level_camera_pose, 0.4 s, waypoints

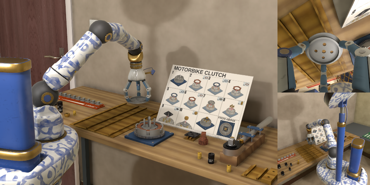R -5 582 1893, 6 100 -3, -6 -3 -100, 87, tips 0 -50 147, 45 26 147, -46 26 147. Base. Camera 693, 0 28 96, 100 0 0
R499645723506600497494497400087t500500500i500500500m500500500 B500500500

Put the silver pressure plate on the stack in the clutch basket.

R506643687501600499477499403072t500510499i485492498m515492498
